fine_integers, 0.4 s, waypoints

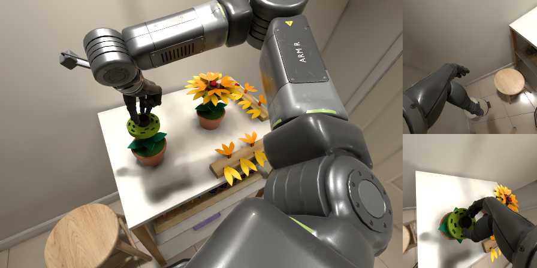R 453 -237 1001, -2 12 -99, 52 -84 -12, 36, tips 15 22 124, 24 73 125, 7 73 125, -10 40 64, -22 39 58. L 416 260 1095, 0 -1 -100, -99 17 0, 96, tips 15 12 123, 21 -106 124, 4 -106 125, -13 -107 122, -28 -104 102. Base. Head -47 46. Camera 73 -58 1364, 44 -51 -74, -73 -69 4
45268,-23665,100104,-29013,-8236,-158,3600,1538,2195,12433,2409,7322,12547,660,7267,12474,-954,4050,6415,-2178,3948,5775,41567,26015,109513,20272,-23962,87,9600,1507,1202,12307,2108,-10566,12423,400,-10620,12530,-1252,-10690,12154,-2812,-10437,10222,0,0,0,-8155,8040

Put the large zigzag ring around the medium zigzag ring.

45313,-23675,100033,-29022,-8240,-219,4012,1528,1906,12431,2409,7422,12548,660,7467,12574,-955,4057,6431,-2122,3912,5887,41567,26028,109514,20252,-23933,-26,9600,1507,1202,12308,2108,-10566,12423,400,-10620,12530,-1252,-10690,12154,-2812,-10437,10222,5,54,-6,-8137,8036
